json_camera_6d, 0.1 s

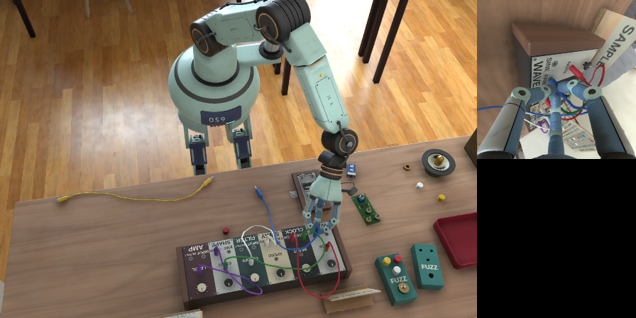R 215 191 1238, -20 96 20, -10 19 -98, 4, tips 0 -8 144, 11 4 144, -10 4 145. Base. Camera 1199, 1 -60 -80
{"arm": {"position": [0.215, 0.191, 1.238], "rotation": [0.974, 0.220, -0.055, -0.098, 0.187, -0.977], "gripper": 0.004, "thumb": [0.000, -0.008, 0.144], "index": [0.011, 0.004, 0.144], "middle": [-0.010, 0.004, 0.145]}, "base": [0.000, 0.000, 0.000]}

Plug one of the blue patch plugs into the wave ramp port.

{"arm": {"position": [0.215, 0.197, 1.246], "rotation": [0.974, 0.220, -0.054, -0.097, 0.190, -0.977], "gripper": 0.000, "thumb": [0.000, -0.007, 0.143], "index": [-0.008, 0.000, 0.134], "middle": [0.009, 0.000, 0.134]}, "base": [0.000, 0.000, 0.000]}
